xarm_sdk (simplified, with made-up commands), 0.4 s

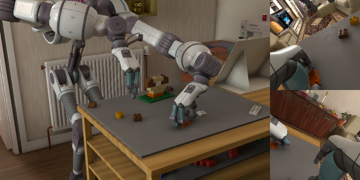R 832 -217 148, 0 0 -100, 94 -34 0, 23, tips 21 28 153, 22 88 155, 9 54 93. L 960 -57 10, 0 -1 -100, -16 99 -1, 25, tips 24 -26 134, 25 -89 135, 9 -55 93. Base. Camera 1788 -887 546, -77 55 -32, 59 81 -2
right.set_servo_cartesian([831.5, -216.7, 148.5, 180.0, 0.0, 70.4])
right.set_gripper_position(163)
right.move_thumb(21.0, 27.7, 153.1)
right.move_index(22.5, 88.0, 154.7)
right.move_middle(8.7, 53.9, 92.8)
left.set_servo_cartesian([959.7, -57.4, 10.3, -179.7, -0.1, -170.5])
left.set_gripper_position(182)
left.move_thumb(23.9, -25.9, 134.2)
left.move_index(24.8, -88.9, 135.2)
left.move_middle(8.8, -54.6, 93.0)
base.move(0.0, 0.0, 0.0)

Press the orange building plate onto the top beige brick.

right.set_servo_cartesian([831.6, -216.8, 148.5, 180.0, 0.0, 70.4])
right.set_gripper_position(164)
right.move_thumb(21.1, 27.6, 153.1)
right.move_index(22.4, 87.6, 154.6)
right.move_middle(8.7, 54.0, 93.0)
left.set_servo_cartesian([944.6, -52.2, 51.5, -179.7, -0.1, -166.9])
left.set_gripper_position(70)
left.move_thumb(24.8, -29.6, 132.3)
left.move_index(25.9, -83.1, 133.9)
left.move_middle(8.8, -54.7, 88.0)
